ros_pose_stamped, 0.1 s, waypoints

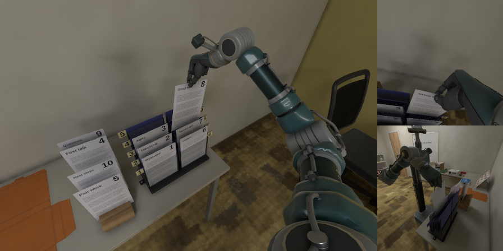R 610 -348 443, 17 33 -93, 98 -19 11, 0, tips 16 40 124, 19 51 126, 6 45 63, -10 43 56, -22 42 51. Base. Camera 124 -49 770, 62 -37 -69, -52 -86 0
pose: {position: {x: 0.6101, y: -0.3485, z: 0.4435}, orientation: {x: -0.752, y: -0.632, z: -0.173, w: 0.073}}
gripper: {position: 0.0000}
thumb: {thumb_x: 0.0163, thumb_y: 0.0400, thumb_z: 0.1239}
index: {index_x: 0.0186, index_y: 0.0506, index_z: 0.1256}
middle: {middle_x: 0.0060, middle_y: 0.0448, middle_z: 0.0631}
ring: {ring_x: -0.0104, ring_y: 0.0428, ring_z: 0.0561}
little: {little_x: -0.0217, little_y: 0.0415, little_z: 0.0509}
base: {forward: 0.0000, left: 0.0000, turn_left: 0.000}

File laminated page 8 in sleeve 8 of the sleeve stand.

pose: {position: {x: 0.6124, y: -0.3562, z: 0.4289}, orientation: {x: -0.754, y: -0.631, z: -0.161, w: 0.084}}
thumb: {thumb_x: 0.0186, thumb_y: 0.0511, thumb_z: 0.1199}
index: {index_x: 0.0192, index_y: 0.0397, index_z: 0.1215}
middle: {middle_x: 0.0060, middle_y: 0.0449, middle_z: 0.0631}
ring: {ring_x: -0.0102, ring_y: 0.0427, ring_z: 0.0558}
little: {little_x: -0.0213, little_y: 0.0415, little_z: 0.0509}
base: {forward: -0.0002, left: 0.0000, turn_left: 0.000}
